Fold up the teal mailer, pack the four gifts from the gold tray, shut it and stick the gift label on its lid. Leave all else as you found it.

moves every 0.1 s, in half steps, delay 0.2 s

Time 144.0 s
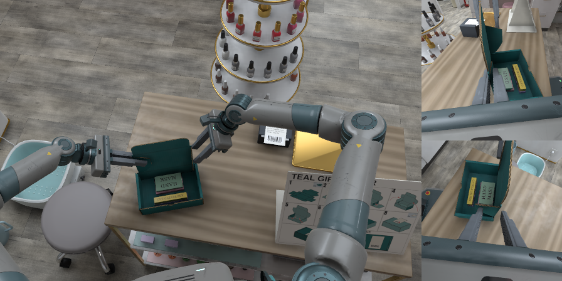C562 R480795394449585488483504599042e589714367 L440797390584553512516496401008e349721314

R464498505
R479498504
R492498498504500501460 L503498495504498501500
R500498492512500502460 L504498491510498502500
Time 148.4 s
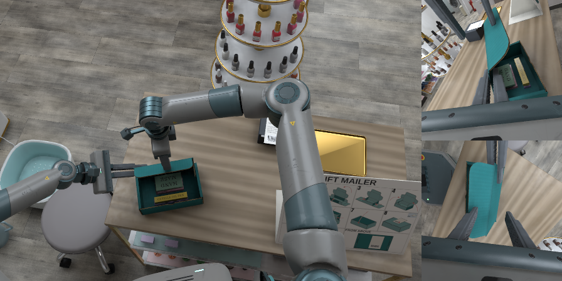C562 R459781385501600498484502599066e541696378 L440798383581551528516528405008e341724303

R502546498
R502538500500500500478
R504528493496500499500
R505516485490500500500
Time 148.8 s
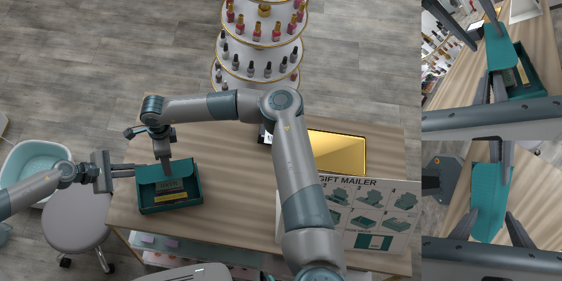C562 R459790383502599487484513598066e539703377 L440798383581551528516528405008e341724303

R505506485
R504502489494500501500
hold
hold
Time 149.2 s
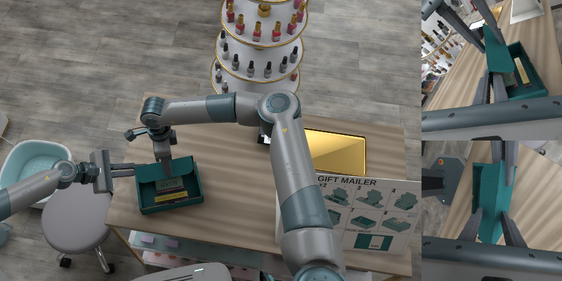C562 R459793382503599483484517597044e539706377 L440798383581551529516528405008e341724303

R503502496
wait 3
L497498495500496500519
L490500490500492500531
L481502482502492500500
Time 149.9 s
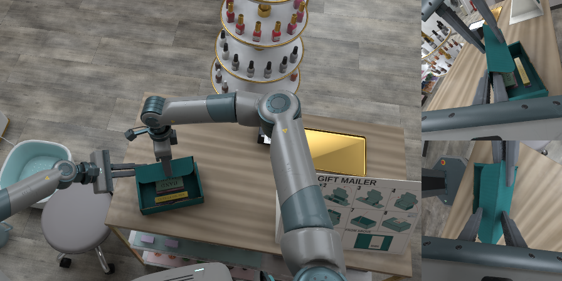C562 R459793382503598482484518597044e539706377 L441798383581551529516528405008e341724303

L476504477
L460502477e482500470
L445500480
L435500480
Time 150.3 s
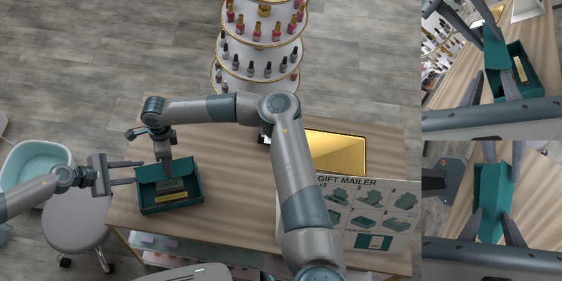C562 R459793382503598482484518597045e539706377 L437798381580551532520528406039e338723298

L433500486498500500462
L439508508490498498500
L448518536480494498500
L458534567468492497500
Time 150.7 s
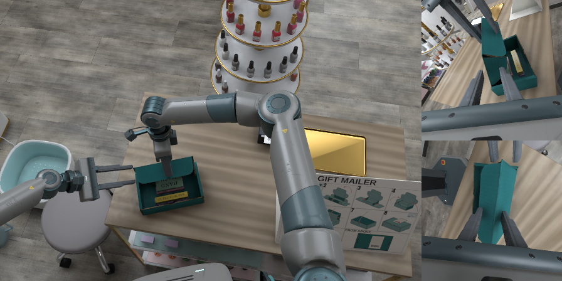C562 R459793381503598482484518597045e539706377 L428799378580551532520528406031e335723293

L468550585460490498500
L494564587459500502500
R505504497504500501500 L527570579464510505500e613530634
R506510489514498503500 L562568564474516509500
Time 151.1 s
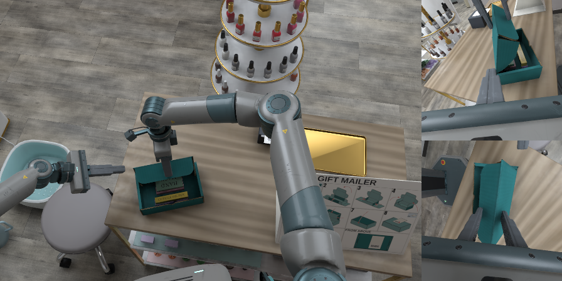C562 R459793381503598482484518597045e539706377 L419805389580555526524510403000e343726304

R506516479528494504500 L588562549482516510500
R508520471538494506500 L608554532490512508500
R508524469541494508500 L612548519
R508526469541496508500 L602536503
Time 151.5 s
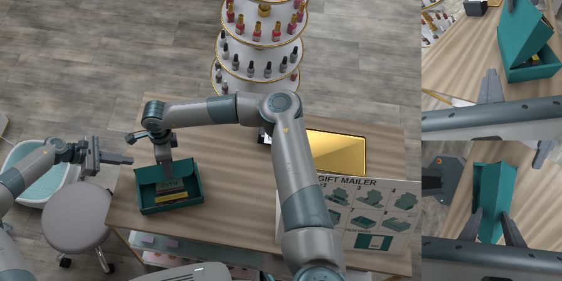C562 R459794380502599488482512598044e540705377 L426815399580559512517497401000e357730319

R508528471539498508500 L584526487500500502500
R506520479529500508500 L561514470
R505514485519500506500 L543506460
R507518485522500504500e496510499 L523500466
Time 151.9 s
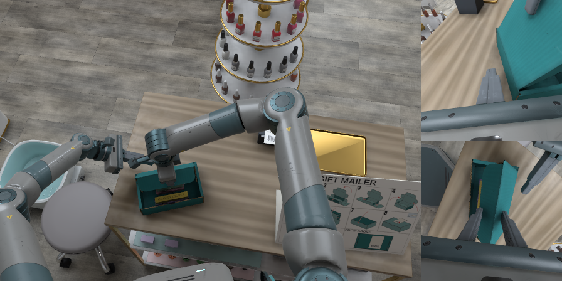C562 R460798376498599511480489597044e542704377 L443822400579561508514495401000e368735326

R508526479531500506500e486520497 L511498478
R509536475543500509500e475536495
R508542473549500510500e465550493
R507544477551500510500e458566487 Le507498507
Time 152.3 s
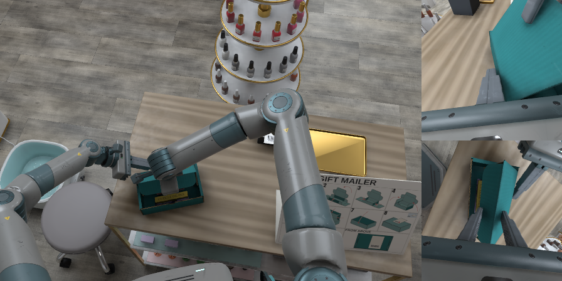C562 R461801373495596528481472594045e540707377 L448823395578562508514495401000e366734325

R504542478549500512500
R504536482543500511500
R503530486535500509500
R502522490527500508500
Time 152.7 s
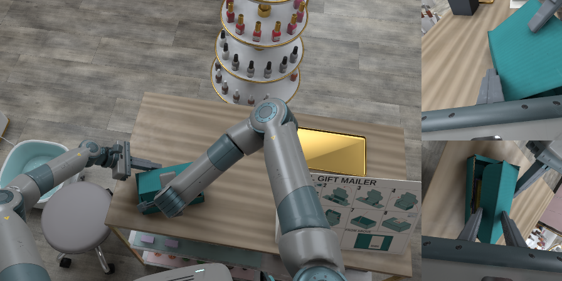C562 R462807370490586550482449584045e534715376 L448823395578562508514495401000e366734325

R502516492514500503500
R505510487478500496500
R506506481442500486507
R507504475424500484500e567448520
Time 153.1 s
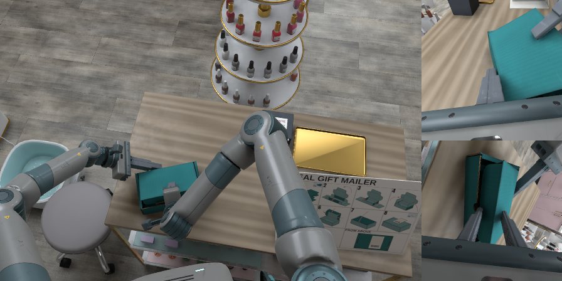C562 R462812368487576564485435574045e530723373 L448823395579561508514495401000e366734325

R506506473423500486514e558462514
R503510476437500491500
R501512484450500494500 L502498498
R500516488460500494500
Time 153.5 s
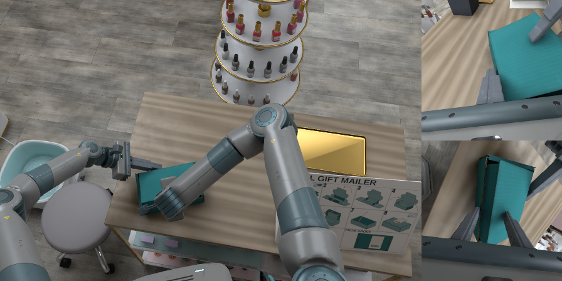C562 R463813365494593536481464591059e537717375 L448823395579561508514495401000e366734325

R502516492468500496500
R501514494476500497500
R501510496482500498500
hold
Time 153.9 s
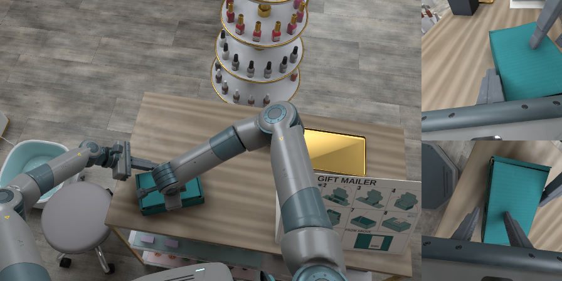C562 R463815363498599511480489597058e540716376 L448823395578561508514495401000e366734325

hold
hold
hold
R500474498 L491486513
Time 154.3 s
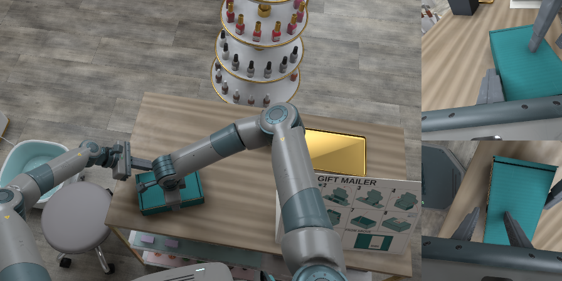C562 R463817363499600503480496598058e541717375 L449823395578562508514495401000e366734325

R505448497500494500500 L485470525
R524420495500472498500 L488448530506500501500
R549410488498444498500 L499432524514502503500
R586410481498424498500e580416508 L516422520520502504500
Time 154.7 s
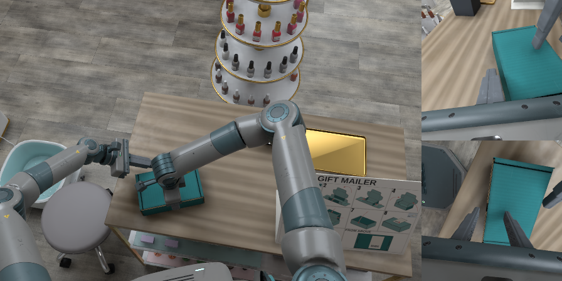C562 R464810363499600503475496597058e542713376 L447820398578561508514495401000e366732326

R618416473498414498478e606412501 L534418515526502503530
R639420469498412498500 L562426515538504506500
R647422469498412498500 L591438515547504508500
R651422470496414497500 L618452512553506509500
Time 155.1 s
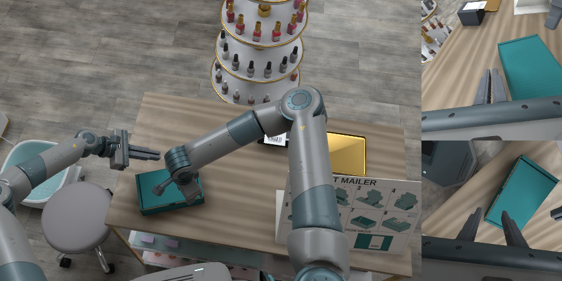C562 R480796360499600503436497577036e558699377 L451807401577562516513509401031e362724326

R653422470496416497500 L635462509556506507500
R657422471497416495500e661428441 L646472505556506507500
R659424471499416496500e662434425 L651478502556506507500
R661428472499418496500e668442408 L652486495558506508500
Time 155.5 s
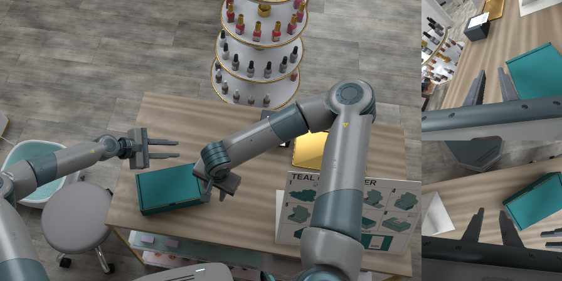C562 R501785356498600502410498544036e577690373 L468802403575559530509535407030e364720329

R657434473498422498500e665458393 L651492488558506508500e635464581
R638446475496432497500 L647496479558506508500e639482567
R608458479498446498500 L644500474556504507500e633516550
R568474487499466496500 L642502474556504507500e620554531
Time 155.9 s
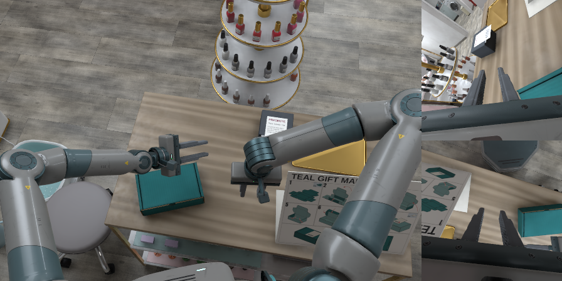C562 R527774352499600501400499499036e604680359 L493800403574550544503563423030e381713341

L641506478555504509500e608588512
L643512491549504508500
L643520501542502507500
L641532511534502505500e631594488
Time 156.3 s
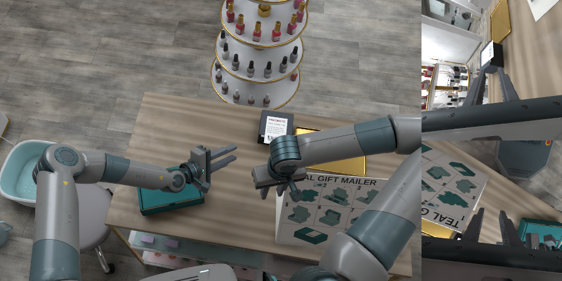C562 R538770350500600500402500480036e619678347 L520801400574537557497586449030e406723348

R501498496500500500500 L634544513526502503500e624602474
L613548515518502502500e603602464
L587544512512500500500e580596459
L551530508e550568467
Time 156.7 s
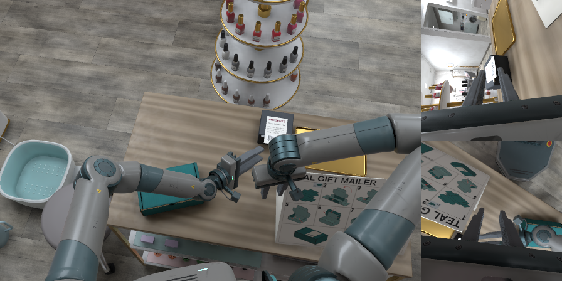C562 R538770350500600500402500480036e619678347 L540807402574529561494593463030e421734347

Le524540481
hold
L500500500
hold
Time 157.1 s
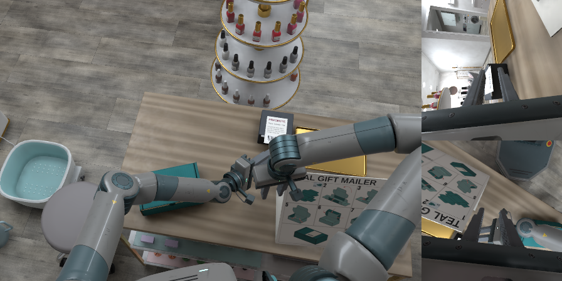C562 R538770350500600500402500480036e619678347 L549812403574527562494594466030e431746341

hold
hold
hold
R495498497 L496498497
hold
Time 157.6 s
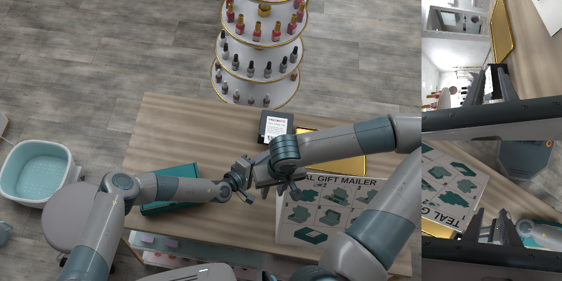C562 R538770350500600500402500480036e619678347 L549812403574527562494594466030e432746341

L496498497
L496498497
hold
hold
L503504517
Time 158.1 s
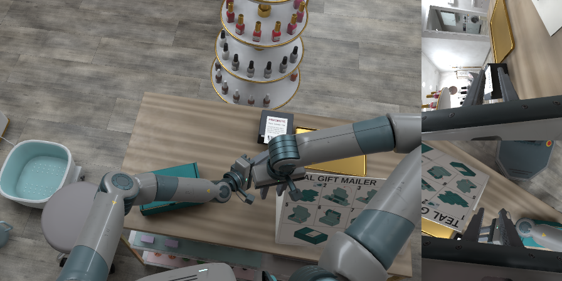C562 R538770350500600500402500480036e618678347 L549812403574527562494594466030e431746341

L506510538
L508512549
L508510551
L506506548
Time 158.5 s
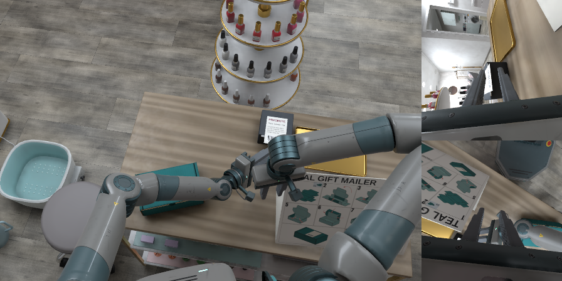C562 R538770350500600500402500480036e618678347 L550813407574527562494594466030e433747341

L506502542
L502496529
L501490515500500502470
L497486504
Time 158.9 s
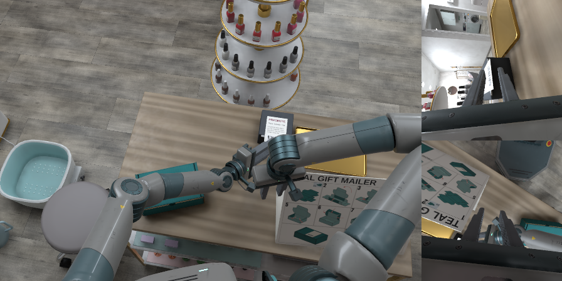C562 R538770350500600500402500480036e618678347 L551815416574527562494594466030e439750338

L498482500
L498492498500500500500
hold
hold
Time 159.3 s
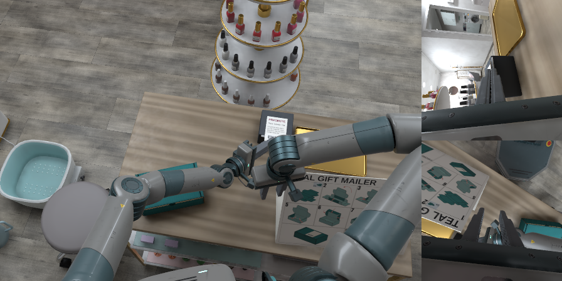C562 R538770350500600500402500480036e618678347 L551812417574527562494594467000e439749339

hold
L495490476
L493478456
L490460431
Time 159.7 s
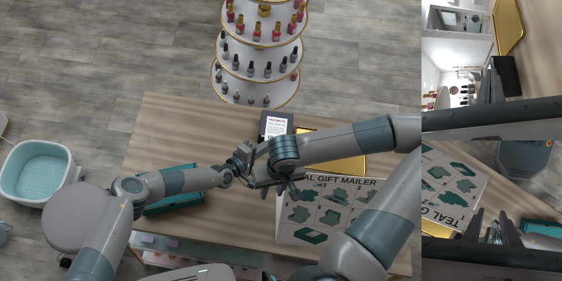C562 R538770350500600500402500480036e618678347 L551812417574526562494594467000e439749339

L484444421500498500500
L468438416500496500500
L448440416500492500500
L413452425500486500500
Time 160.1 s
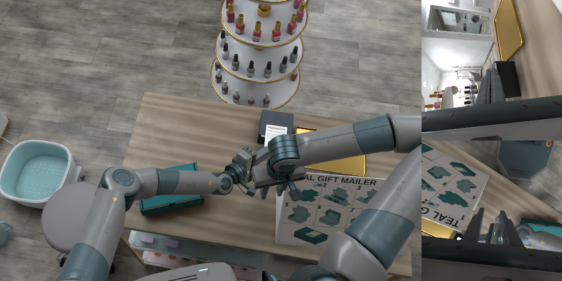C562 R538770350500600500402500480036e618678347 L550806407573527563494594467000e433743343

L383464433500484500500
L359476442500482500500
R494498501 L350480447500482500500
R475502521 L347486450500480500500
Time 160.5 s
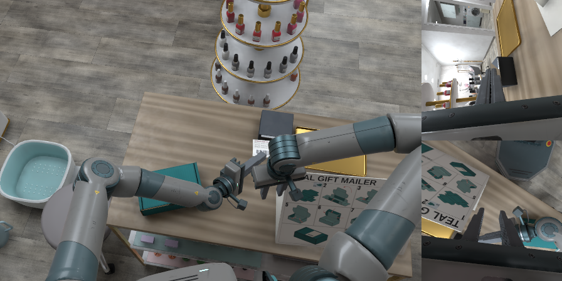C562 R538770350500600500402500480036e618678347 L536799395568527568496594466000e420735346

R452508547 L347490450502480498500e384498470
R421520576 L347494448502480498500
R399530596 L347496448502482498500
R383540604e378514585 L347500448500482498500
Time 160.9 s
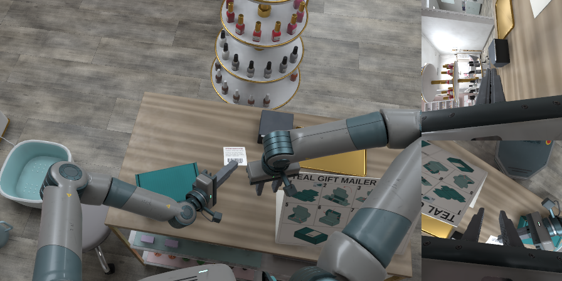C562 R533771355500600500402500480036e615678350 L511797386561528575500594465000e400734343

R377550603e367522581 L347500448500482498500
R378562597 L347504448500480500500
R379574592 L353504449502480500500
R383586584 L374506456502484500500
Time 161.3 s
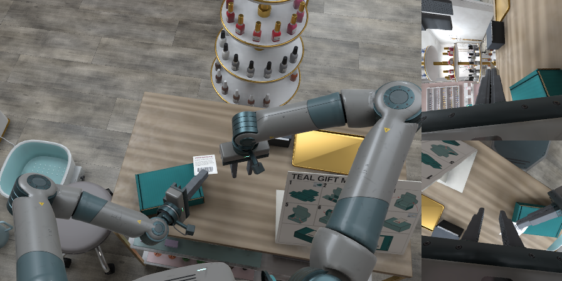C562 R515778372501600499402500480036e596680363 L486797378553528580504594465000e382734335

R388592577 L401506465502488498500e417518426
R406588562504498503500 L439504479500492498500e442518443
R425576546 L468502487
R454550527
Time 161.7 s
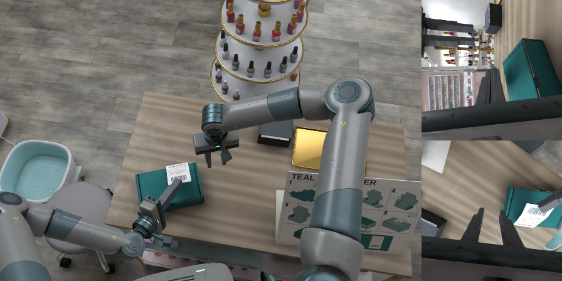C562 R496792386501600499402501480036e575688373 L467798372546527585507594466000e365736324

hold
hold
hold
hold
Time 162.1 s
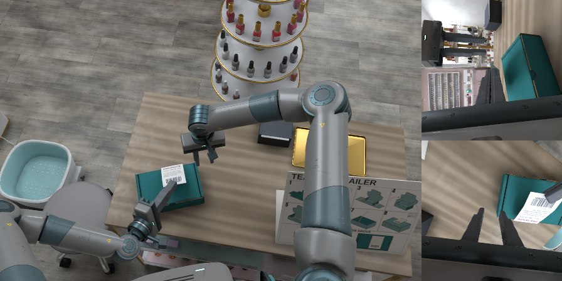C562 R488800390500600499402500479036e564696376 L464799371545527585507594466000e361738319

hold
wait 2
R502498498 L502500498
L504500499
R502498498
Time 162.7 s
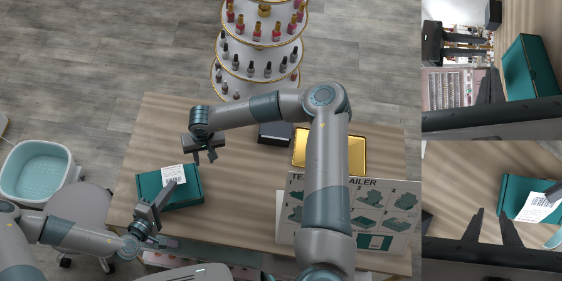C562 R488800390500600500402500479036e564696376 L464799371545527585507594466000e361738319

hold
L500498498
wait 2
L499510494
L500522490
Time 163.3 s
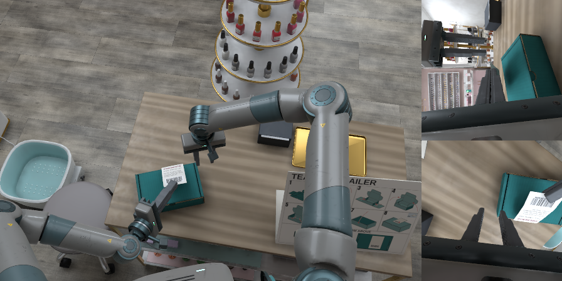C562 R489800391500600500402500479036e565696376 L464799371545527585507594466000e361738319

L501532486
R496500497 L503534484
R471504494 L504534482
R441510490 L504536480
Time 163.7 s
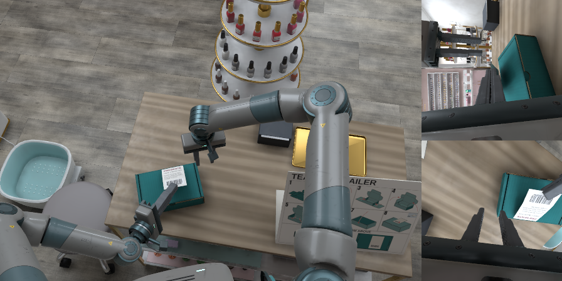C562 R489800391500600500402500479036e565696376 L464802370545527585507594466000e362740318

R409522483e404520511 L504536480
R390532479500500498500 L502536480
R385542474 L503532484
R393550472 L503528486e506528483
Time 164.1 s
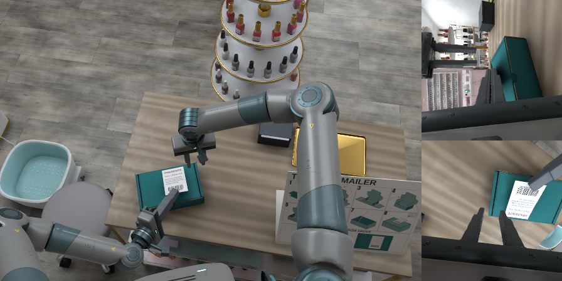C562 R477803389500600500402500479036e552699377 L465809367545527585508594466000e364746316

R421552476 L502520490
R452552484
R479548492 L503502496
R495544497 L502500498500500502514
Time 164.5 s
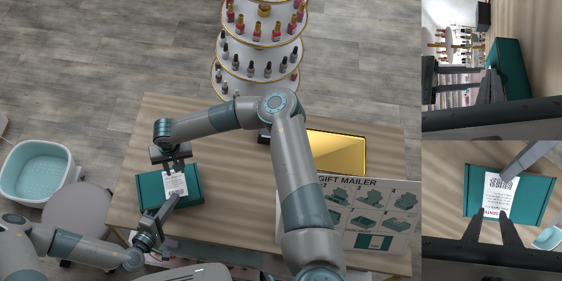C562 R463811385501600500402501479036e539704377 L465813365545527585508594466000e364749314

R500530498 L502496498
L503494496
L506494481500500500500
R503506496 L508492463
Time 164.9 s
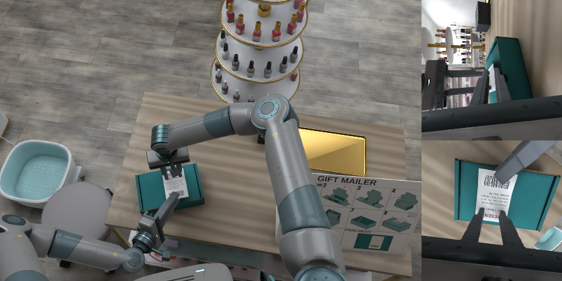C562 R461817385500600500402500479036e535709376 L465813365544527585507594467014e364750314

R505492487 L503488447
R507480475 L494482442
R511480455 L477478442
R513488446 L465474450
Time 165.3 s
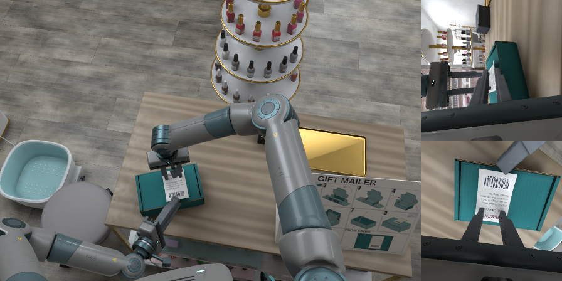C562 R461817384500600500402500479036e536709376 L466812360545527585507594467014e364751312

R512510453 L470480465e464490466
R506524473 Le476494477
R504524491
R503512495 L500498498
